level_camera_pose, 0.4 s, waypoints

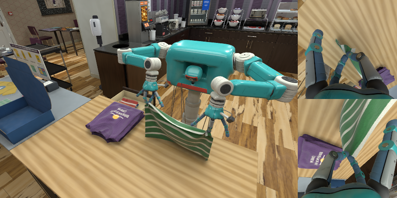R -12 506 735, -11 97 -22, -67 -24 -70, 0, tips 0 -4 121, 96 0 108, 0 9 122, -95 0 110. L 269 525 529, -10 98 -17, -42 -19 -89, 0, tips 0 5 123, 76 0 122, 0 -6 124, -80 0 120. Base. Camera 1590, -1 55 84, 100 2 0
R497626434489597478433476430000t500500500i500500500m500500500r500500500 L567631382490598483458481411000t500500500i500500500m500500500r500500500 B500500500

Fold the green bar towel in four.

R493618425487596475447472420000t500505498i500500501m500490495r498500499 L570621379488597479453476415000t500476481m500535470r496500497
